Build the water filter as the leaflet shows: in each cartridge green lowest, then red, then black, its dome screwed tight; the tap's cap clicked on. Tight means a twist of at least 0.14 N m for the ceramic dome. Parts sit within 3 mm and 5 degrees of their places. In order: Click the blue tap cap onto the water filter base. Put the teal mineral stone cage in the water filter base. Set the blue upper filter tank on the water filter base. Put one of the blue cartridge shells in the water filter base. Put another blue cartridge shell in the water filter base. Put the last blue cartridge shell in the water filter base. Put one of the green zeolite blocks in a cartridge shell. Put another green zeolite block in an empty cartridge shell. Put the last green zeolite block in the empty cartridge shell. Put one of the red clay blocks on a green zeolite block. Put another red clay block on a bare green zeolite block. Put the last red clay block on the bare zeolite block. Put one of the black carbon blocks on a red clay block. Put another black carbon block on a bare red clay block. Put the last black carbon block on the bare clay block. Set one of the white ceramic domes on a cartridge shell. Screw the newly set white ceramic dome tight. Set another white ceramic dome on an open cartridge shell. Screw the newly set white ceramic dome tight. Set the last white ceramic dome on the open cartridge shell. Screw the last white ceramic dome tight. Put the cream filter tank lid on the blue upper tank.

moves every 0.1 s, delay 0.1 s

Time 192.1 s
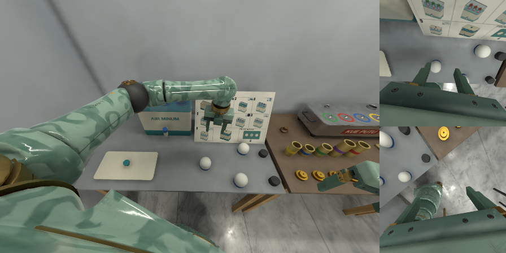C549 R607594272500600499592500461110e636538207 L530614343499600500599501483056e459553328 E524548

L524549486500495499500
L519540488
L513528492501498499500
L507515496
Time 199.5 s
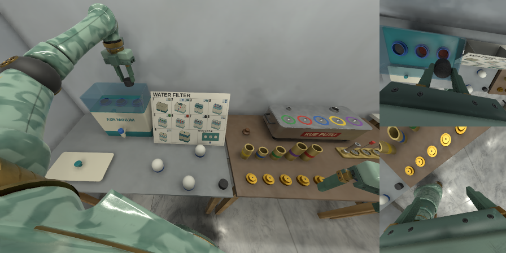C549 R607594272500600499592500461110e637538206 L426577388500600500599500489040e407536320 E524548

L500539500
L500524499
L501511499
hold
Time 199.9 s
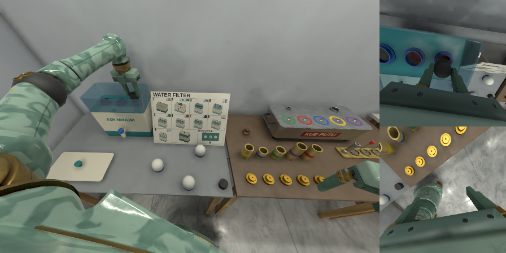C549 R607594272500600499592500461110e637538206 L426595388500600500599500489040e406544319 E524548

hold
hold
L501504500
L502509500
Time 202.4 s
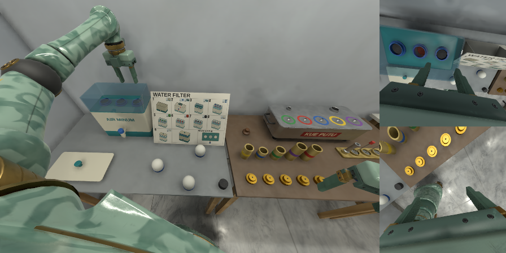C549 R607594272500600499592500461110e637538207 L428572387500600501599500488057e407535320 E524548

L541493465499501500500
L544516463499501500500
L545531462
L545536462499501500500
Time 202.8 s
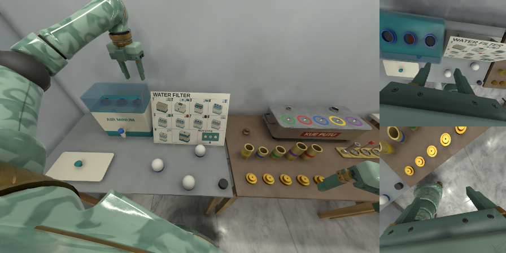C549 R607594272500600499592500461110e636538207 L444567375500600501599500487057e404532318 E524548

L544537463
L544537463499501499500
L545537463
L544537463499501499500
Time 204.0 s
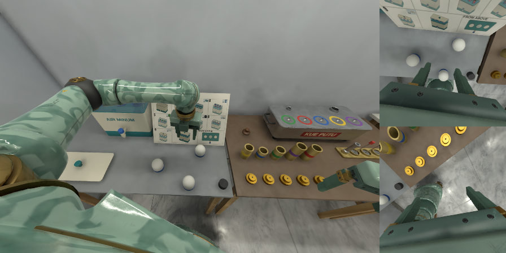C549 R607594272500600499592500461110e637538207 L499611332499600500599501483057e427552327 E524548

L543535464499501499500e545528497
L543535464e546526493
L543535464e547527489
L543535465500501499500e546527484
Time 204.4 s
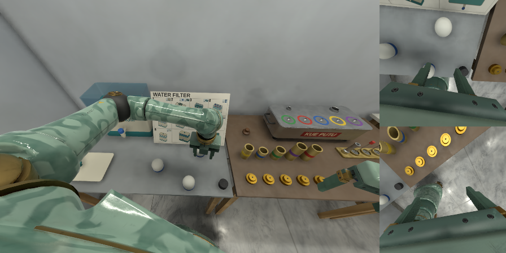C549 R607594272500600499592500461110e636538207 L517626317500600500598500482057e446563326 E524548

L541535467e544526481
L537532470e540524478
L527528477
L518522484
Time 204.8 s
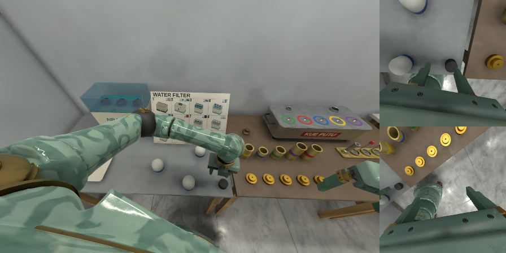C549 R607594272500600499592500461110e636538207 L534640303500600500598500481057e465574319 E524548

L509513493
hold
hold
hold
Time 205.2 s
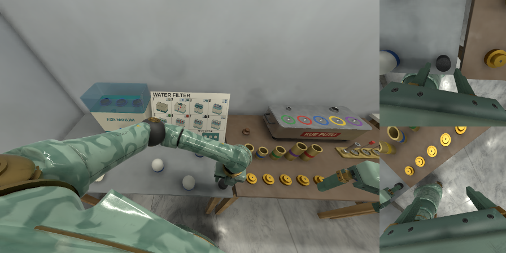C549 R607594272500600499592500461110e636538207 L540647299500600500598500481057e470578315 E524548

hold
L501508500
L501516500
L501518499
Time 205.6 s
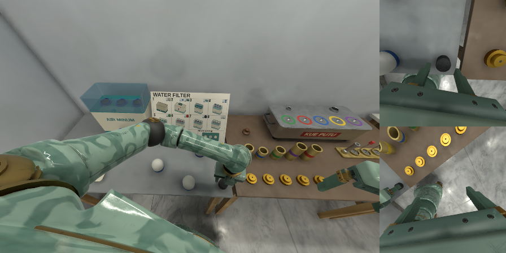C549 R607594272500600499592500461110e636538207 L540648300501600500598499481057e470579315 E524548

L500514500
L499509500
hold
L500500500
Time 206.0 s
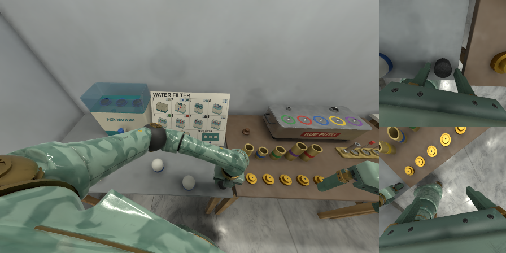C549 R607594272500600499592500461110e636538207 L540654299500600500598500481057e471582312 E524548

hold
L500499500500500500460
L500499500500500500460
L500499499500500500460
hold
L499500500
L499500500500500500460
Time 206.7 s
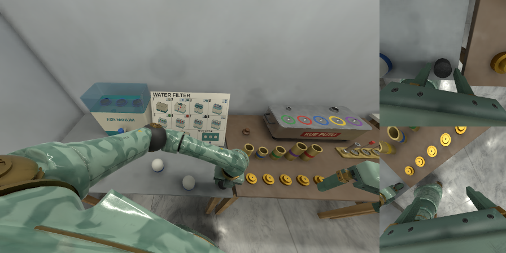C549 R607594272500600499592500461110e636538207 L540654299500600500598500481041e471582312 E524548

L499498501
L495488505
L489476511
L478466520
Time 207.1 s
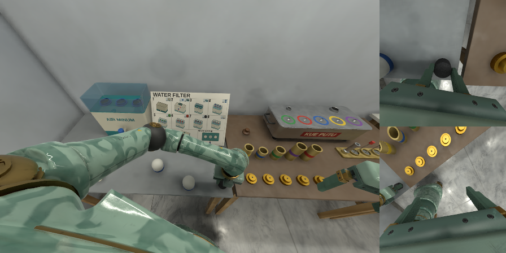C549 R607594272500600499592500461110e636538207 L539652300500600500598500481040e470581313 E524548

L469462528
L464460534
L462461536500501501500
L461461537
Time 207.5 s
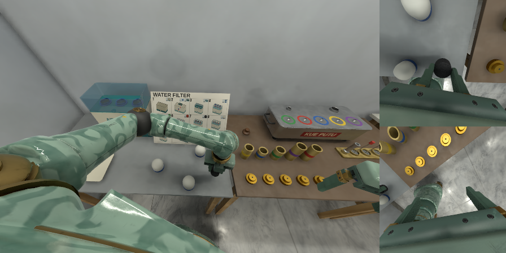C549 R607594272500600499592500461110e636538207 L528637311501600500598499481040e457572322 E524548

L461461537
L461461537
L461461538
L461462538
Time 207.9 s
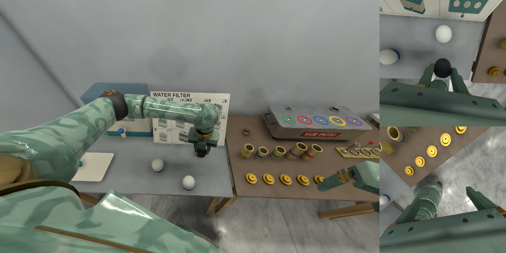C549 R607594272500600499592500461110e636538207 L512621326501600500598499480040e439560327 E524548

L461462538
L461461537
L460461537
L461461537
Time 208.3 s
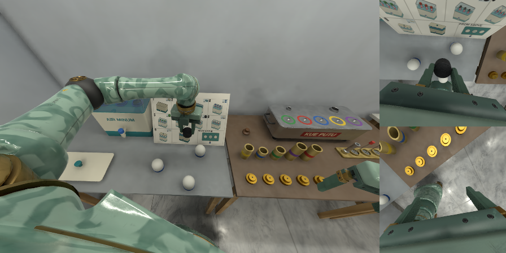C549 R607594272500600499592500461110e636538207 L495605341501600500598499480040e424549326 E524548

L461462537
L461462537e482485494
L459464537501500500500
L456468536
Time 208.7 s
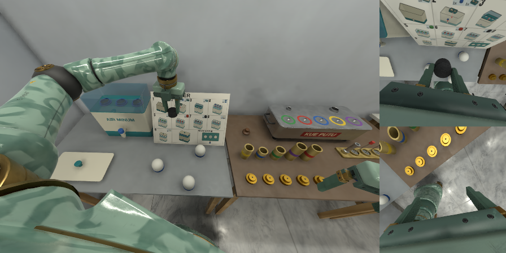C549 R607594272500600499592500461110e636538207 L479589356501600499598499480040e414541324 E524548

L452471534
L448478532
L444484530
L442491527
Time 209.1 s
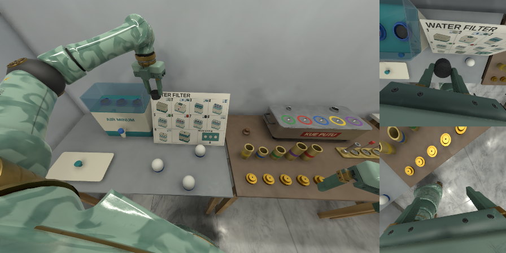C549 R607594272500600499592500461110e636538207 L459577370501600500598499480040e408536320 E524548

L439496525
L438502522
L438506520
L439512519
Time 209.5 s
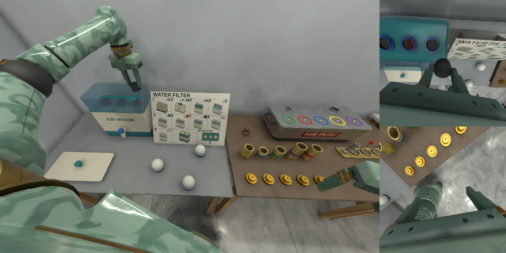C549 R607594272500600499592500461110e637538207 L434575380501600499598499480040e402536317 E524548

L442519518
L451530516
L464539512
L481539507
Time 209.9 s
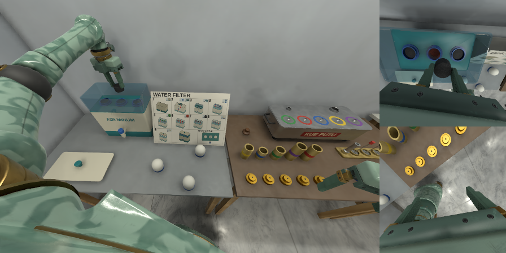C549 R607594272500600499592500461110e637538207 L410583387502600499598498480040e402539316 E524548

L493531503
L499518500501500501500
hold
hold
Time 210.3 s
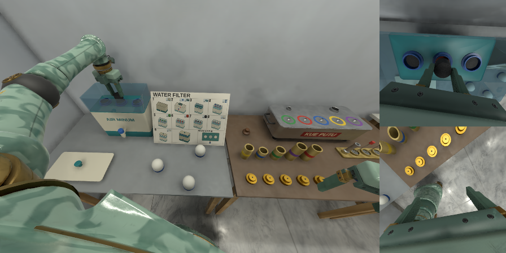C549 R607594272500600499592500461110e637538206 L405595389500600500598500480040e402544316 E524548

L501500500
L501501500
L500504499
L500508498
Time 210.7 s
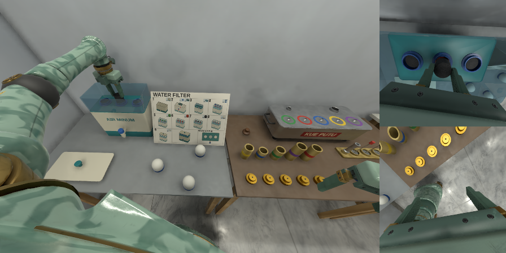C549 R607594272500600499592500461110e637538207 L405596389500600500598500480040e402544316 E524548

L500511499
L500512500
L500512500
L500511499
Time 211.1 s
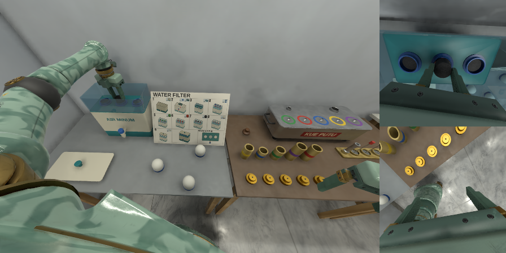C549 R607594272500600499592500461110e637538207 L405600388500600500598500480040e402545316 E524548

L500506499
hold
hold
L500499500500500500529
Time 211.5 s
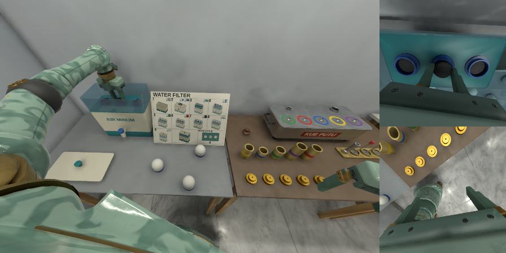C549 R607594272500600499592500461110e637538207 L405603388500600500598500480040e402547316 E524548

hold
hold
hold
L500497499
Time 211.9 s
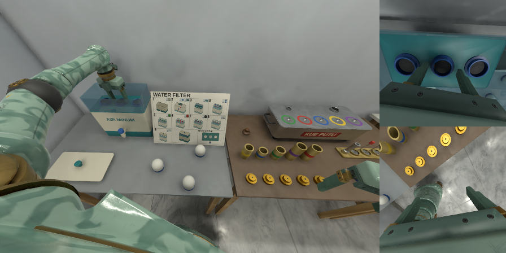C549 R607594272500600499592500461110e637538207 L405603388500600500598500480069e402547316 E524548

L500485499
L502471499
L510458495
L520451490
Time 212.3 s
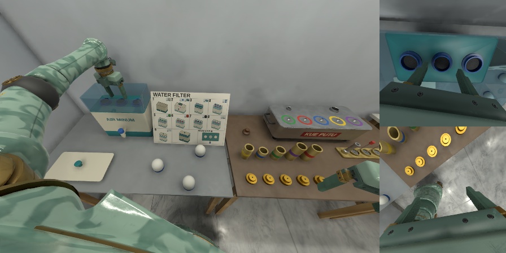C549 R607594272500600499592500461110e637538207 L406595388500600500598500480069e402545316 E524548

L534454484
L545463479
L553474475
L557484474
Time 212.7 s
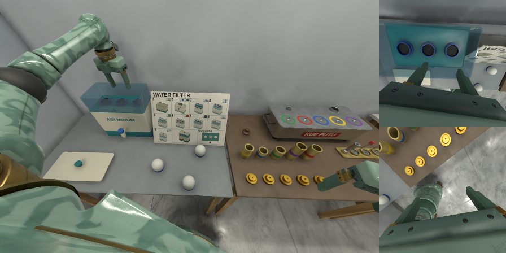C549 R607594272500600499592500461110e637538207 L421578382500600501598500480069e399539314 E524548

L558496473
L559506473
L557517474
L556526475
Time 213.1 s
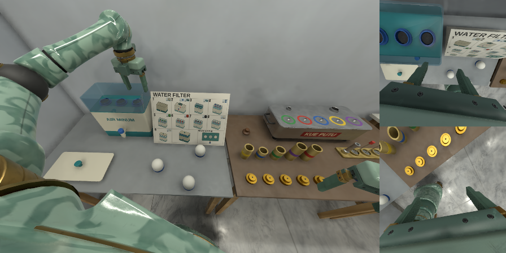C549 R607594272500600499592500461110e637538207 L445577372500600501598500480069e400537315 E524548

L552533477
L549538478
L547541478
L546542479
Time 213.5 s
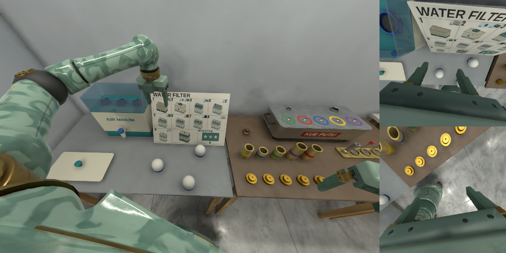C549 R607594272500600499592500461110e637538207 L466591363500600500598500480069e407542320 E524548

L545542479
L546542479
L545541480
L545541480
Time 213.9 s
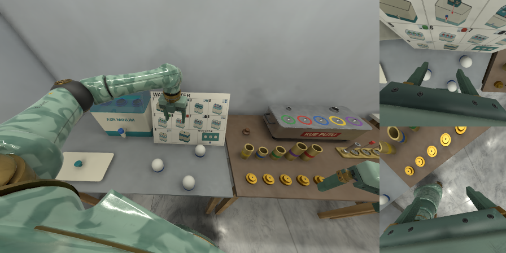C549 R607594272500600499592500461110e637538207 L485609355500600500598500480069e418551324 E524548

L545542480
L544542480
L541540482
L538538483
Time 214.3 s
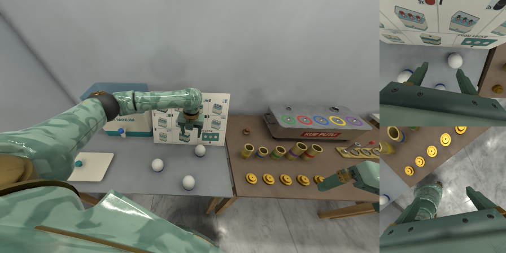C549 R607594272500600499592500461110e636538207 L504626347500600500598500480069e433561326 E524548

L529532487
L519524492
L509513496
hold
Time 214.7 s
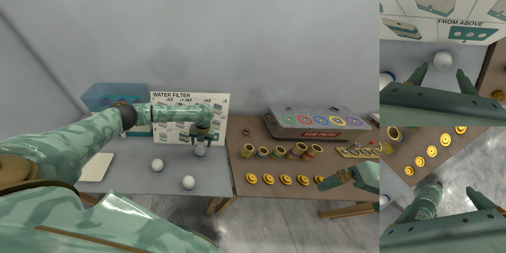C549 R607594272500600499592500461110e636538207 L515639342500600500598500480069e446569324 E524548

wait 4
L499500500
hold
hold
hold
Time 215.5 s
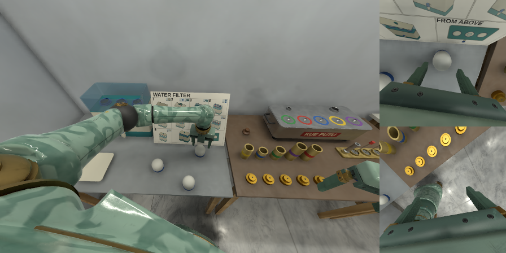C549 R607594272500600499592500461110e636538207 L515639342500600501598500480069e446570323 E524548

L499509500
L498518501
L498525500
L499525500
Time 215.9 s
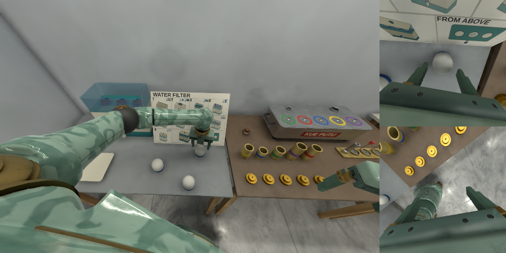C549 R607594272500600499592500461110e636538207 L514644343500600500598500480069e447572323 E524548

L500523500
L500517500500500500500
L500510500
hold
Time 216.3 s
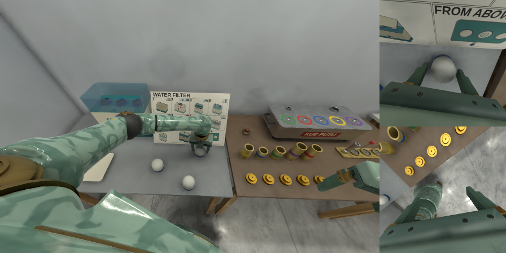C549 R607594272500600499592500461110e636538207 L514653343500600500598500480069e449576320 E524548

hold
hold
L500499499500500500460
L500499499500500500460
L499499500500500500460
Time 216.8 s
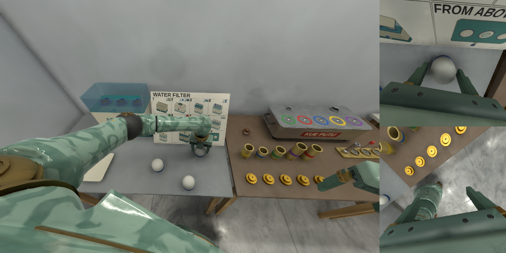C549 R607594272500600499592500461110e636538207 L514653343500600500598500480069e449577320 E524548

L499500500500499500490
L497492500500498500490
L493479501500497500490
L485464504500494500500
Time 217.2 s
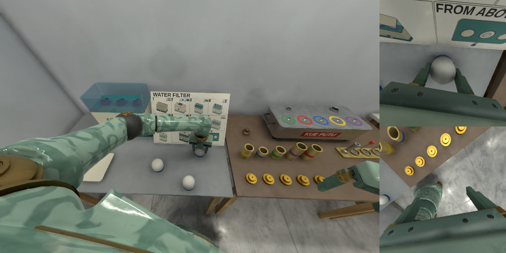C549 R607594272500600499592500461110e636538207 L514653342500600500598500481056e448576320 E524548

L475453506500489500500
L467447508500485500500
L463445508499483500500
L462445508499481500500
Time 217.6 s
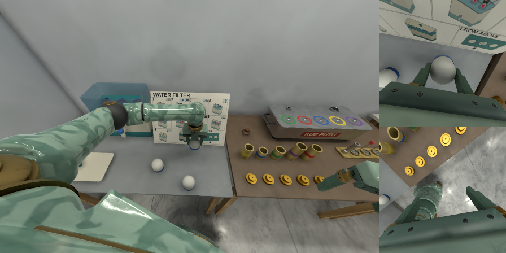C549 R607594272500600499592500461110e636538207 L505635345501600501600499496056e436567324 E524548

L461444509499480501500
L461444509499479501500
L462445509499479500500
L461445509499478500500
